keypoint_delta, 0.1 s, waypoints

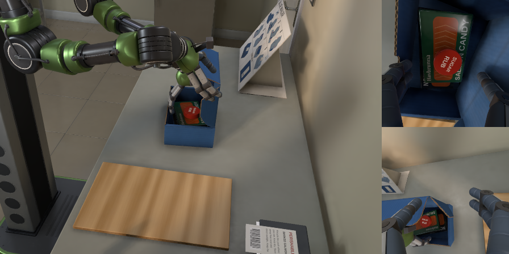R 92 492 889, 67 72 20, 2 24 -97, 84, tips 0 -51 146, 12 49 147, -12 50 147. L 47 679 1051, 9 100 -1, 98 -9 16, 115, tips 0 66 146, 12 -65 147, -12 -66 146. Base. Camera 757, 4 59 81, 100 -7 0

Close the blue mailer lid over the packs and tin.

R499500499500498507502501498t500500500i500500500m500500500 L506532500495507501485496499t500501500i500500500m500500500 B500500500
